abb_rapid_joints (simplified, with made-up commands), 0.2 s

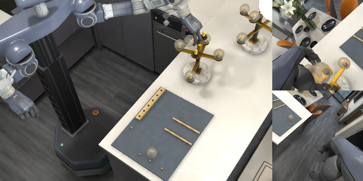R joints 91 90 -36 107 101 -105 12, 342 -372 411, 0 0 -100, 99 15 0, 24, tips 15 20 125, 15 74 126, 6 44 75, -10 40 66, -21 40 59. L joints 54 87 -47 62 67 -89 -5, 597 429 351, 0 0 -100, -100 7 0, 54, tips 16 -11 124, 23 -80 125, 6 -81 125, -10 -43 56, -22 -42 51. Torso joints 703. Base. Camera 1264 -625 1614, -43 41 -80, 76 65 -8
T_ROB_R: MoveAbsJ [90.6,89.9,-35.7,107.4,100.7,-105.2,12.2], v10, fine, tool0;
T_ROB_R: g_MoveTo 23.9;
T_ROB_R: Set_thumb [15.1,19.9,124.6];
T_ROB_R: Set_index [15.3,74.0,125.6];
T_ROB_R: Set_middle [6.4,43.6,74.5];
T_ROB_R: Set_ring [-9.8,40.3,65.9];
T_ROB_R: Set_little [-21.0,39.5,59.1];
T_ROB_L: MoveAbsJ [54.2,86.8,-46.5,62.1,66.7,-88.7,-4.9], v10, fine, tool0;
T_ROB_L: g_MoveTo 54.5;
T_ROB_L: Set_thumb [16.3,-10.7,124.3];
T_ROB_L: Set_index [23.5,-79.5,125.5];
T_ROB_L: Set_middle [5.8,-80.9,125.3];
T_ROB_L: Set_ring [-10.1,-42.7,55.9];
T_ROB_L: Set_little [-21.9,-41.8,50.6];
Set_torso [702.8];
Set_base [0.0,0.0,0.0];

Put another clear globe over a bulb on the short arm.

T_ROB_R: MoveAbsJ [90.6,89.8,-35.7,107.6,100.6,-105.1,12.2], v10, fine, tool0;
T_ROB_R: g_MoveTo 23.8;
T_ROB_R: Set_thumb [15.8,20.5,124.4];
T_ROB_R: Set_index [14.4,74.0,125.5];
T_ROB_R: Set_middle [6.3,43.5,74.6];
T_ROB_R: Set_ring [-9.9,39.7,65.8];
T_ROB_R: Set_little [-20.7,39.5,59.2];
T_ROB_L: MoveAbsJ [56.2,90.2,-46.6,53.9,67.9,-87.5,-9.1], v300, fine, tool0;
T_ROB_L: g_MoveTo 39.7;
T_ROB_L: Set_thumb [17.2,-26.8,122.4];
T_ROB_L: Set_index [22.8,-71.3,124.6];
T_ROB_L: Set_middle [5.7,-73.3,123.7];
T_ROB_L: Set_ring [-10.6,-42.2,56.5];
T_ROB_L: Set_little [-21.5,-41.8,50.5];
